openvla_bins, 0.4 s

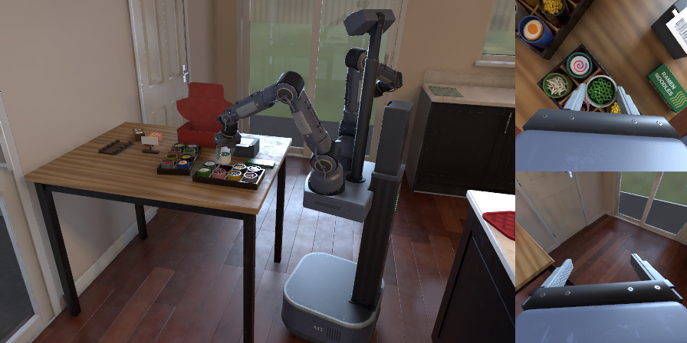R 585 -426 2050, -44 12 89, 87 -20 46, 110. L -150 -76 1698, -20 70 68, 86 -21 46, 57. Base. Camera 758, 2 -90 -43

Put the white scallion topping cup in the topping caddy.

128 128 128 128 128 128 255 127 130 127 128 128 128 121 128 128 128
